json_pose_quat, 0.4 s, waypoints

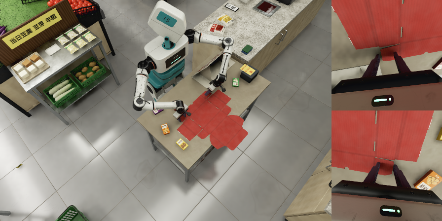R 433 -197 22, -1 10 -99, 7 -99 -10, 51. L 399 149 25, -28 -13 -95, 10 -99 10, 52. Base. Camera 1043 -735 1664, -41 26 -88, 64 76 -8
{"right": {"position": [0.433, -0.197, 0.022], "rotation": [0.051, -0.998, -0.035, 0.001], "gripper": 0.051}, "left": {"position": [0.399, 0.149, 0.025], "rotation": [0.059, 0.987, 0.044, -0.145], "gripper": 0.052}, "base": [0.000, 0.000, 0.000]}

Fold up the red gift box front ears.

{"right": {"position": [0.432, -0.186, 0.036], "rotation": [0.075, -0.996, -0.038, 0.001], "gripper": 0.036}, "left": {"position": [0.396, 0.137, 0.039], "rotation": [0.079, 0.985, 0.045, -0.144], "gripper": 0.036}}
